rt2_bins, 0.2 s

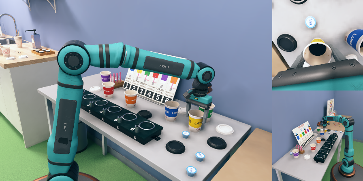R 692 -146 69, 0 0 -100, -39 92 0, 78. Base. Camera 60 -871 572, 37 85 -37, 92 -39 2

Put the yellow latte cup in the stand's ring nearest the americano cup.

0 128 128 129 129 127 128 101 128 128 128
